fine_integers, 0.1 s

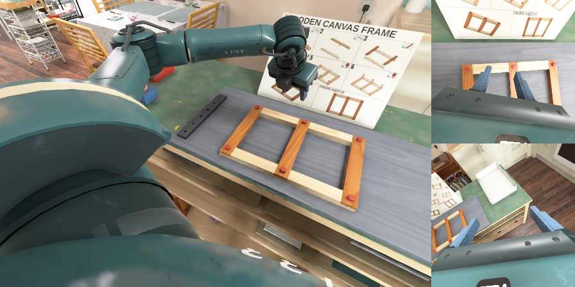R 376 -346 1287, 76 3 -65, -1 -100 -6, 110. L 591 326 1008, 55 5 -84, 9 -100 0, 49. Base. Head 51 46. Camera 80 62 1336, 44 54 -72, 77 -64 0
37554,-34599,128684,-28060,508,-13005,11000,59055,32601,100826,-29798,-1343,-8892,4886,0,0,0,8822,7987

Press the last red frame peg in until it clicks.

37564,-34585,128664,-28061,508,-13002,11000,55724,35476,102628,-29828,-1350,-8846,4986,5,-5,0,8819,7987
